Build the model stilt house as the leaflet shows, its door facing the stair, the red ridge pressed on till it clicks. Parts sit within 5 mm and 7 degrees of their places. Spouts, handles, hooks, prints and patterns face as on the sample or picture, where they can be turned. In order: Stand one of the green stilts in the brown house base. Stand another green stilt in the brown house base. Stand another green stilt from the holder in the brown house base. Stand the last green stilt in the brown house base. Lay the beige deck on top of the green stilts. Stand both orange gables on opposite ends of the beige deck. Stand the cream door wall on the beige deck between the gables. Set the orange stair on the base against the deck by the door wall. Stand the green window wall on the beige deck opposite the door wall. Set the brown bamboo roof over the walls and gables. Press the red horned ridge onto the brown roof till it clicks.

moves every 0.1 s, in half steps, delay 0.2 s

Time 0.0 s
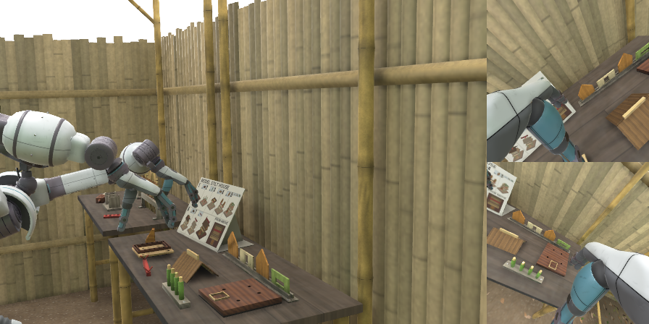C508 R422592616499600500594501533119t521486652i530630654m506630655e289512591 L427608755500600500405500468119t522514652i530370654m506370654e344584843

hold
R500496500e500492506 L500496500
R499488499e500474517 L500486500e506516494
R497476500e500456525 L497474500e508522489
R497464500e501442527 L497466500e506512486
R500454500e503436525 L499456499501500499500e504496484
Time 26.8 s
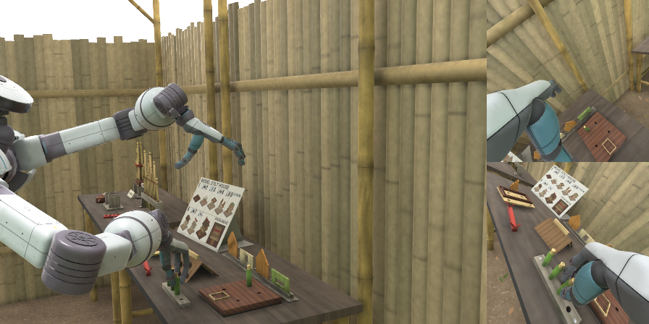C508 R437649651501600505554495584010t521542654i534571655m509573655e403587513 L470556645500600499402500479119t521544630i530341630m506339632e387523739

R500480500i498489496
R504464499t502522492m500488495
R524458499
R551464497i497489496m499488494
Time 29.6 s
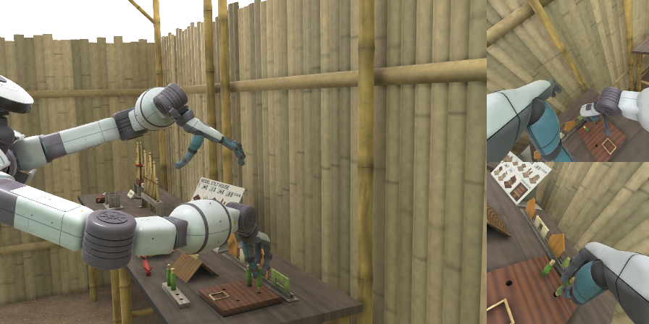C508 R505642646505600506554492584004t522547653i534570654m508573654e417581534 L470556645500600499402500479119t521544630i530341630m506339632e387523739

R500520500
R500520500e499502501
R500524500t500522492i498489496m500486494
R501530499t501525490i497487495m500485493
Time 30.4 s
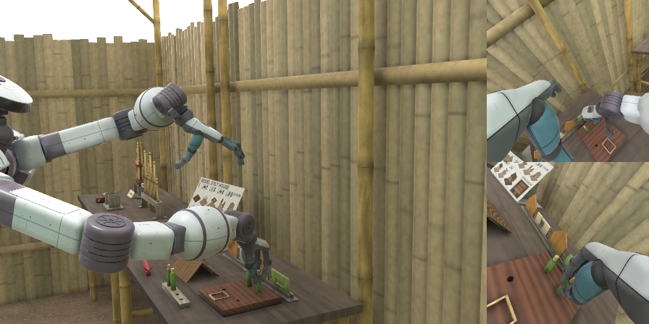C508 R505648646506600507554491584003t522547652i534570654m508572654e416583535 L470556645500600499402500479119t521544630i530341630m506339632e387523739

hold
hold
R499512499499500499500
R497506497500500497500t501523491i498489496m499487494
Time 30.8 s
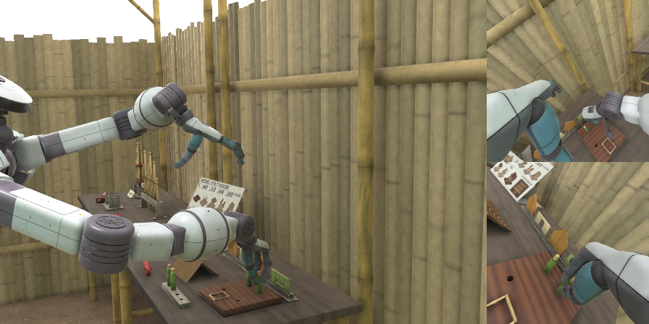C508 R505648646506600507554490584004t522547653i533570654m508573654e416583535 L469555645500600499402500479119t521544630i530341630m506339632e387523739

R499504499t500508498i499496499m500495498
R499502499t500499500i500501500m501500500
Rm501500500
Rt500499500m500500499
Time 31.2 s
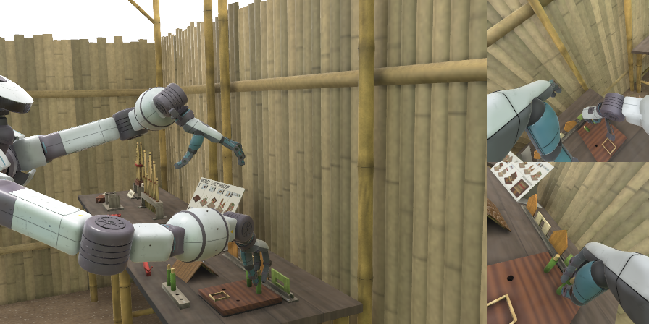C508 R505648646508599508554489584005t522546653i534571654m508573655e416583534 L470556645500600499402500479119t521544630i530341630m506339632e387523739

Ri499500500m500501500
R500498500t500498500i499502500m500503500
R501476499t500492500i499507500m500507500
R500452500t500488499i500511499m500510499
R493438501t500491500i500510500m500507500e504468487
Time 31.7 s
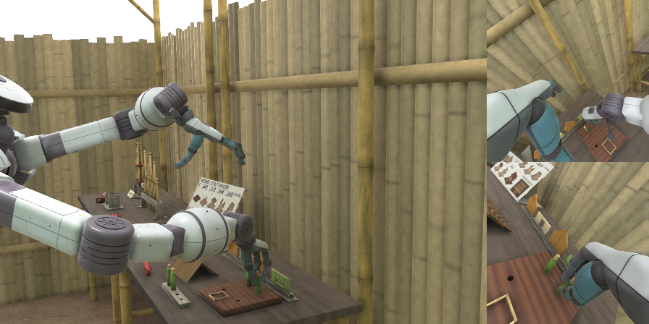C508 R504648646507599507554490584011t522543653i534574654m508577655e416583534 L470556645500600499402500479119t521544630i530341630m506339632e387523739

R482440504t500498500i500502500m501499500e501468484
R453454510t500500501i500499501m501497501e494476475
R424470517m500497500e490486467
R401484520499500504500e487492465
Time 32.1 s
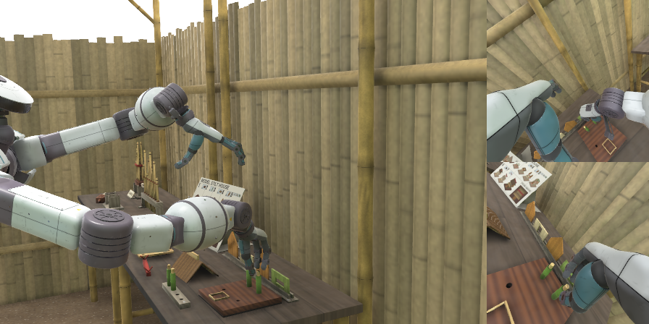C508 R502636646508599508554489584028t522534653i533583654m509583655e416577530 L470555645500600499402500479119t521544630i530341630m506339632e387523739

R394486521e486496469
R393488523499500504500e487498473
R388494524e489502480
R388498524499500504500e490506484
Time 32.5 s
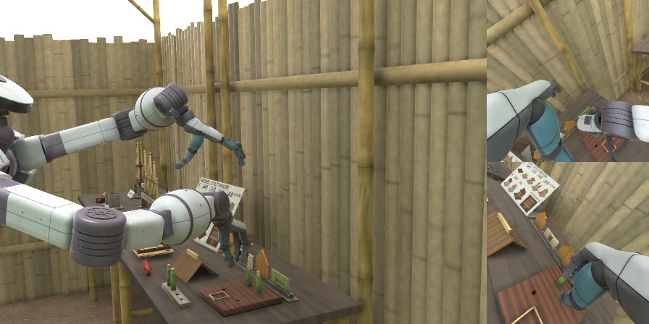C508 R481632651507600507554491584027t522534654i533582655m509581655e413576523 L470555645500600499402500479119t521544630i530341630m506339632e387523739

R388498524499498504500e492506489
R388504524e494510494
R391506521499500504500e496512499
R397510521499500504500
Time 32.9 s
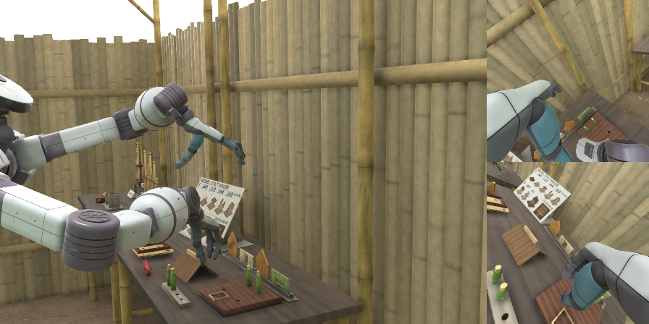C508 R457631656505600506554493584026t522534654i533582655m509581655e411577520 L470556645500600499402500479119t521544630i530341630m506339632e387523739

R405514521499500504500
R428518516
R455520509
R479514504
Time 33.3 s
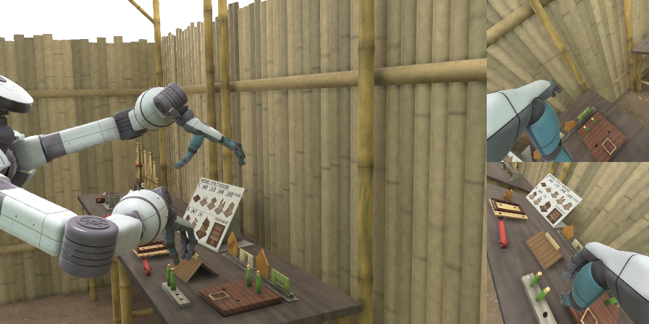C508 R436633660503600505554494584026t522534654i533582655m509581655e410582521 L470556645500600499402500479119t521544630i530341630m506339632e387523739

hold
R501500501
hold
hold
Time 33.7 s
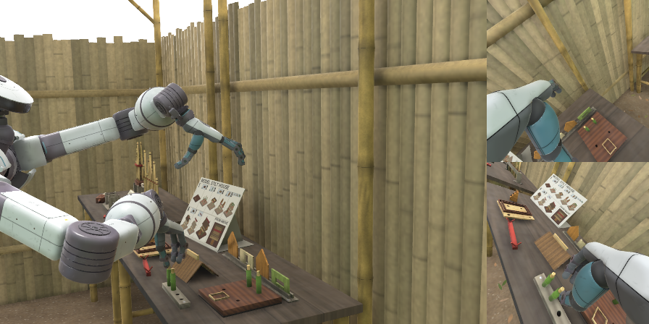C508 R432636661502600505554495584026t522534654i533582655m509581655e409583521 L470556645500600499402500479119t521544630i530341630m506339632e387523739

hold
R501520499499500501500
R501542499e497512503
R500554500
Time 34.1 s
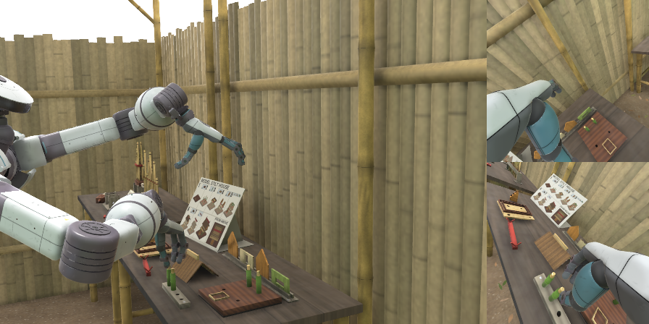C508 R432637661502600505554495584026t522534654i533582655m509581655e409584521 L470556645500600499402500479119t521544630i530341630m506339632e387523739

R500550500500498500500t500502500i500497500m500498500
R500540500t500506500i500494500m500495500
R500526500i500494500
R500512500t500506500i500494500m500495500
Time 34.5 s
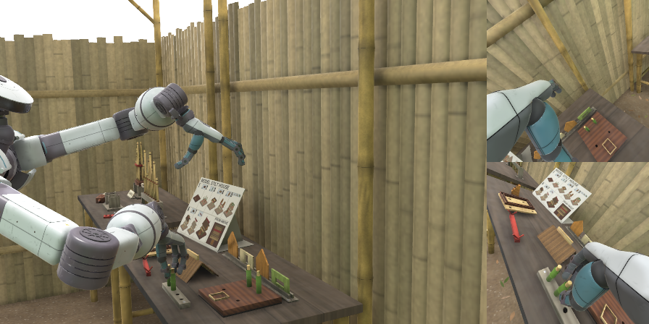C508 R432647661501600504554496584022t522536654i533579655m509579655e408588522 L470556645500600499402500479119t521544630i530341630m506339632e387523739

Rt500505500i500494500m500495500
R501500499t500505500i500494500m500495500
Rt500505500i500493500m500495500
Rt500507498i499496499m500497499
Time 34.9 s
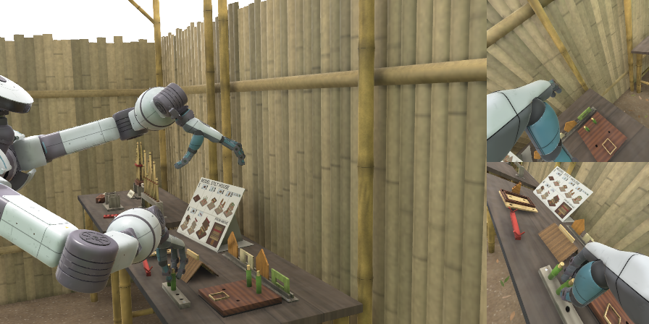C508 R432649661501600504554496584010t522542654i534572655m509573655e408589522 L470556645500600499402500479119t521544630i530341630m506339632e387523739

Rt502520493i498491496m500492496
Rt503532486i497486493m499487492
Rt504534484i497483492m499485491
R500496500i496482493m499483492
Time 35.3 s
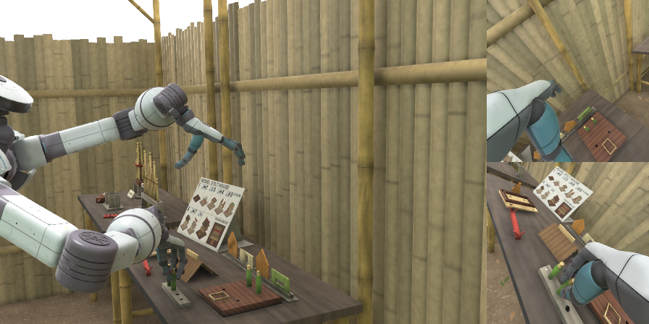C508 R432649660501600504554496584006t522545653i534571655m509572654e408589522 L470556645500600499402500479119t521544630i530341630m506339632e387523739

R499480501t503531486m499482492
R503464500
R523456497
R548460494e511466500
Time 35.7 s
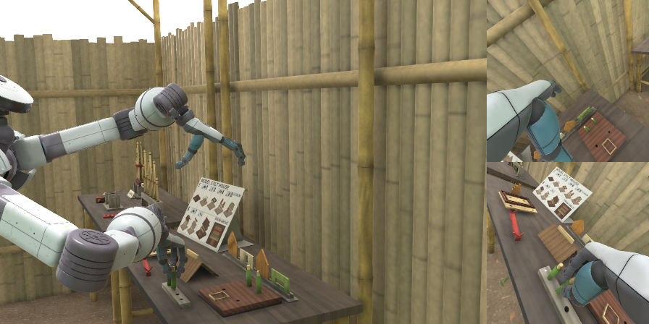C508 R433645661502600504554496584004t522546652i534570655m509572655e408587521 L470556645500600499402500479119t521544630i530341630m506339632e387523739

R578466493e514464503
R600474490e514470508
R610486489500502500500e513478510
R612494487e513482516
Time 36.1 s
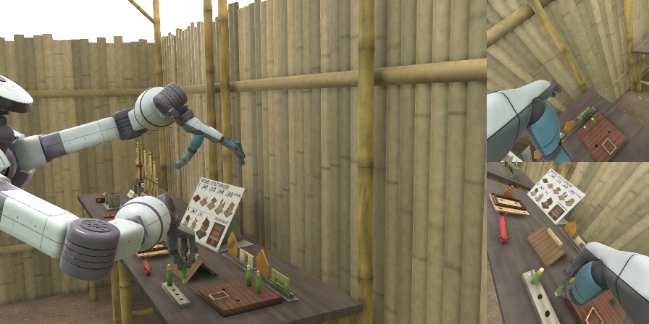C508 R447638659501600504553496584004t522546652i534570655m509572655e411581522 L470556645500600499402500479119t521544630i530341630m506339632e387523739

R606502487e513490518
R596510489500500497500e511496520
R569518493
R544520496
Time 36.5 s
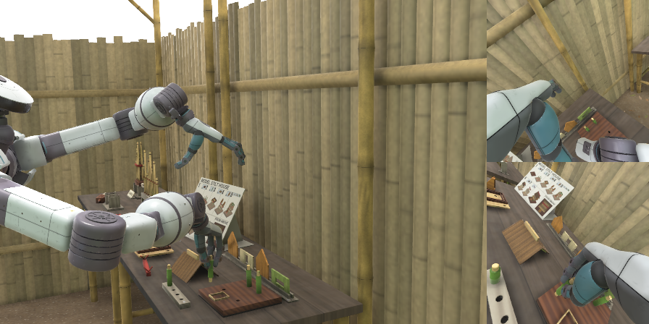C508 R470638656501600504554496584004t522546652i534570655m509572655e414578526 L470556645500600499402500479119t521544630i530341630m506339632e387523739

R520516497
R507506499
hold
hold
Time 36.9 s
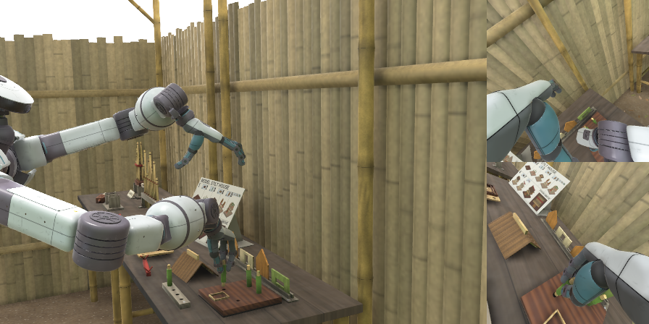C508 R476641656502600504554495584004t522546652i534570655m509572655e414579528 L470556645500600499402500479119t521544630i530341630m506339632e387523739

hold
hold
R499502499501500499500
R497504497503500497500
R497506497504500496500
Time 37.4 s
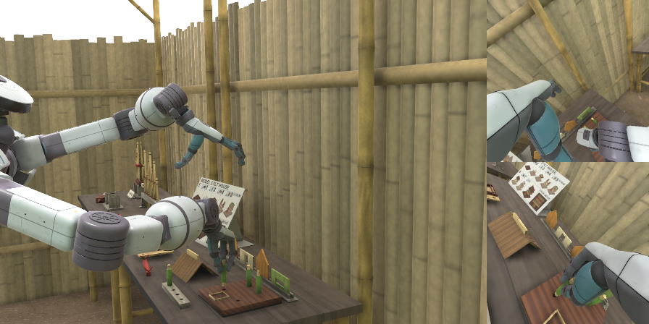C508 R476641656503600504554495584004t522546652i534570655m509572655e414579528 L470556645500600499402500479119t521544630i530341630m506339632e387523739

R497506497
R499510499501500499500
R500516500
R500520500
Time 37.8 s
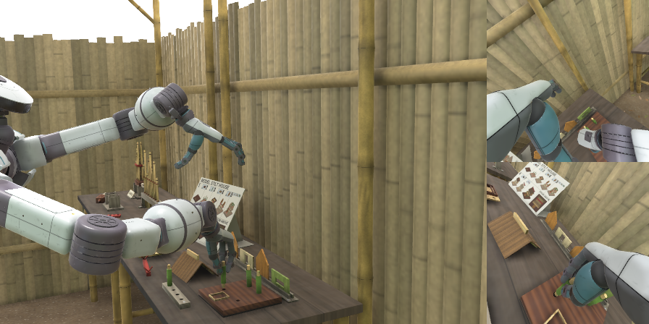C508 R475643655505600506554492584004t522546652i534570655m509572655e413581526 L470556645500600499402500479119t521544630i530341630m506339632e387523739

R500520500
R500522500
R499528499
R499534499t503530487i497482492m499482490
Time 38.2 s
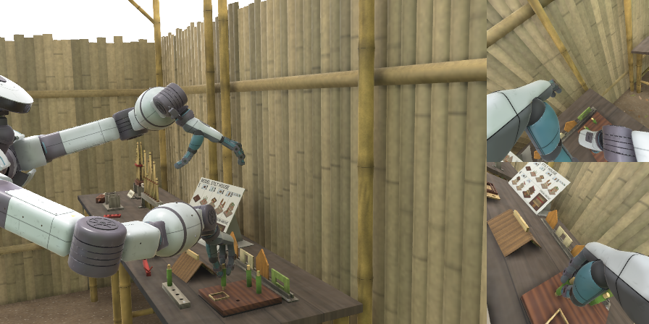C508 R475645656505600507554491584004t522547652i534570655m509572655e413582527 L470555645500600499402500479119t521544630i530341630m506339632e387523739

R501530499
R500524500
R499516499t502531487i495485494m498482491
hold
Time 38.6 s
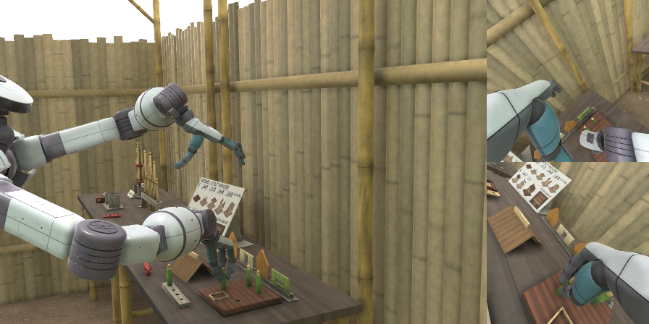C508 R475648656505600507554491584003t523546652i536568654m510572654e412584527 L470556645500600499402500479119t521544630i530341630m506339632e387523739

hold
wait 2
R500508500t501516495i498492497m500490496
R500502500t500499500i500499500m500499500
Ri500501500m500501500
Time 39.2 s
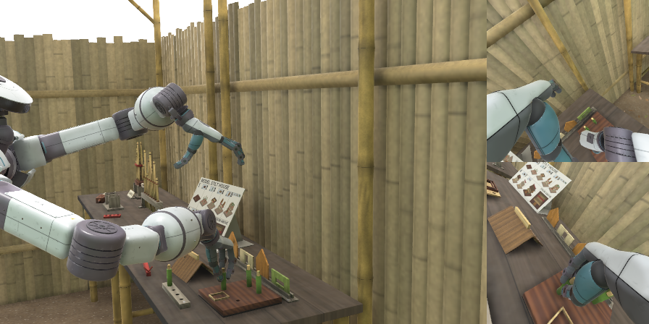C508 R475648656505600507554491584004t522546652i534569654m508572654e412584527 L470556645500600499402500479119t521544630i530341630m506339632e387523739

R500502500
Rt500500499i500501500m500501500
R501496499i500501500m500501500e501490499
R501476499t500496500i500505500m500505500e504480496
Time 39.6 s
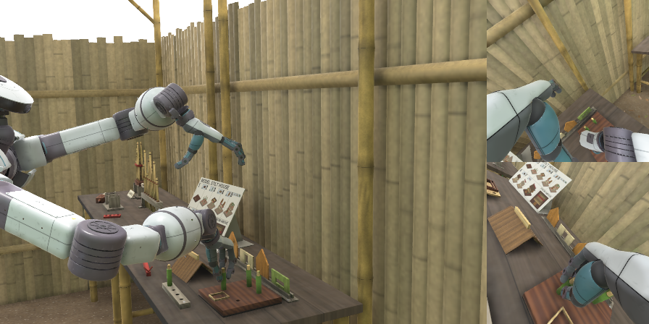C508 R475648656505600506554492584008t522544653i535571655m508574655e412584527 L470556645500600499402500479119t521544630i530341630m506339632e387523739

R500450500t500491500i500512499m500509499
R492438503t500488501i500514499m501510500
R482438507t500497501i499504500m501501500
R453452516t500498501i499501501m500500501
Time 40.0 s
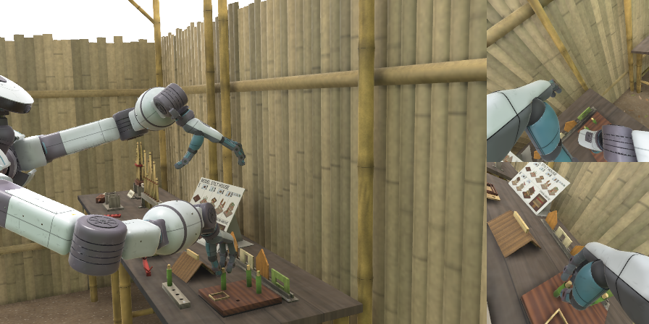C508 R475640656505600507554492584025t522536653i535581654m509583654e413580526 L470556645500600499402500479119t521544630i530341630m506339632e387523739

R424468526499500501500t500501500i499498500m500498500e501488496
R402480533e501494501
R395486534497500503500m500499500
R391496535
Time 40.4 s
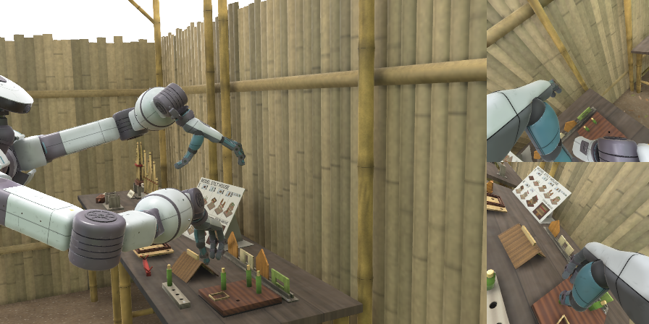C508 R461632660505600506554492584026t522535653i534581654m509582654e413577525 L470556645500600499402500479119t521544630i530341630m506339632e387523739

R391502535
R397510533499500504500e504518518
R408514530e506516523
R432520523
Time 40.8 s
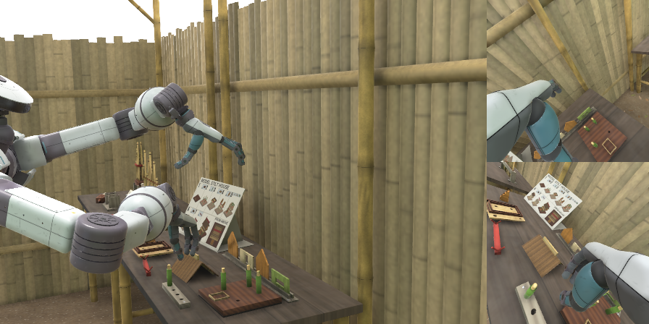C508 R438632667503600505554494584026t522535653i534582654m509581655e414581528 L470556645500600499402500479119t521544630i530341630m506339632e387523739

R456522516
R480516506
hold
R500502500
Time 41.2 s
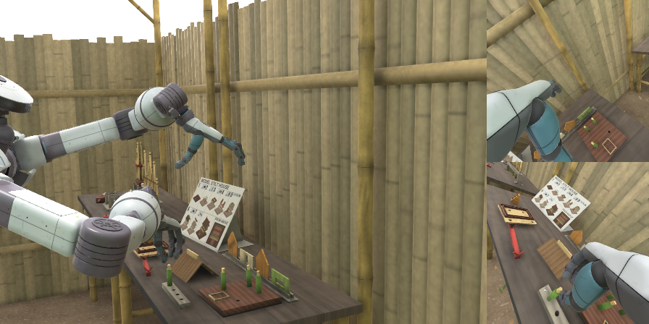C508 R427635671503600504554495584026t522535653i534582654m509581655e414585531 L470556645500600499402500479119t521544630i530341630m506339632e387523739

hold
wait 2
R501520499500498500500
R503542500
R500554500
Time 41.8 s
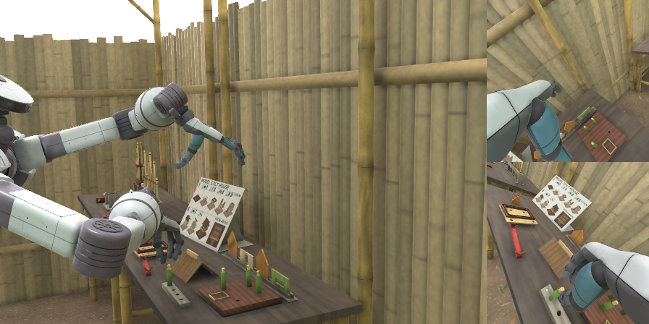C508 R427636671502600505554495584026t522535653i534582654m509581655e414585531 L470556645500600499402500479119t521544630i530341630m506339632e387523739

R500550500t500501500m500498500e493520501
R500540500500500500500t500504500i500496500m500495500
R500526500m500495500
Rt500504500m500495499
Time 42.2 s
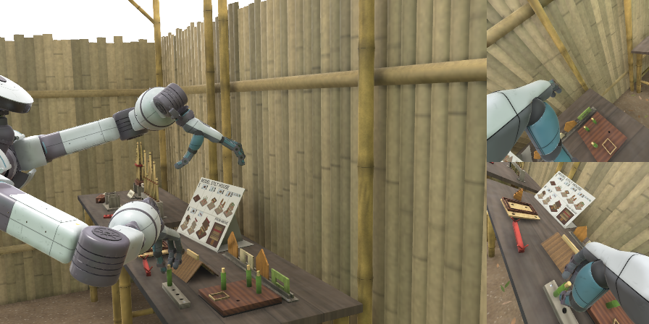C508 R428646671502600504554495584025t522535653i534581654m509580655e412590531 L470556645500600499402500479119t521544630i530341630m506339632e387523739

R500504500t500504500i500496500m500495499
Rm500495500
Rt500504500i500496500
Rt500504500i500496500m500496500
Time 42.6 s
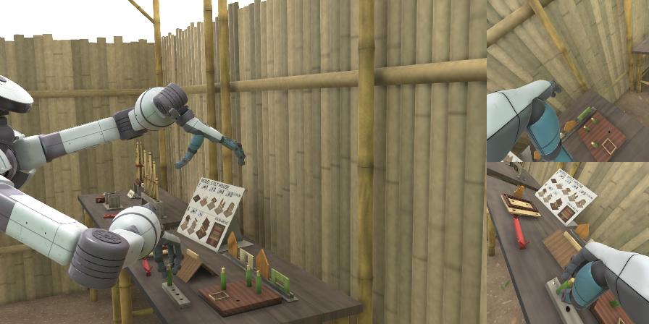C508 R427649671502600504554495584014t522540653i534576654m509573654e412591531 L470556645500600499402500479119t521544630i530341630m506339632e387523739

Rt499499500i500496500m500498500
Rt500505499i499498500m500497499
Rt502518494i498493497m499492496
R500498500t503531488i497488495m499487493 L499502504t500498501i500501502m500503502
